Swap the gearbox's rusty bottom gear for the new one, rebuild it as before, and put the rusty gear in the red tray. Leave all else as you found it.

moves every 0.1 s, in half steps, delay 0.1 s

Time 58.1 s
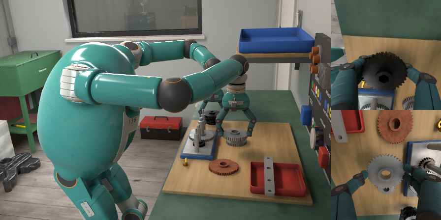C520 R552616515498600500402498522076t500452645i512545646m488545646e502563461 L543633583498600500597502478044t500533645i512473646m488471646e524567655

R427474568e507490513
R419490576e508496519
R421494575e510496526
R429498565e510500526
R444498552502500502500e510500524
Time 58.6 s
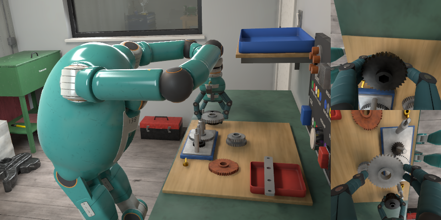C520 R533608533499600500402499522076t500452645i512545646m488545646e504559465 L543633583498600500597502478044t500533645i512473646m488471646e524567655

R470498529
hold
hold
hold
R500508498
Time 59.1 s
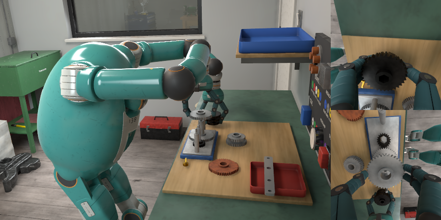C520 R526608540498600501402498522076t500452645i512545646m488545646e505559469 L543633583498600500597502478044t500533645i512473646m488471646e524567655

R499520496
R499528496
R500532498
R500542500
R500552500
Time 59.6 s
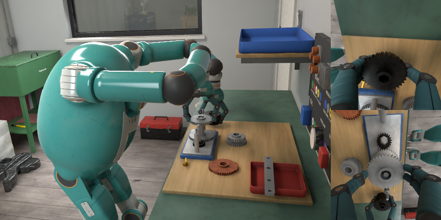C520 R526614539498600501402498522076t500452645i512545646m488545646e505563468 L543633583498600500597502478044t500533645i512473646m488471646e524567655

R500550500
R500538500
R498520500
hold
hold
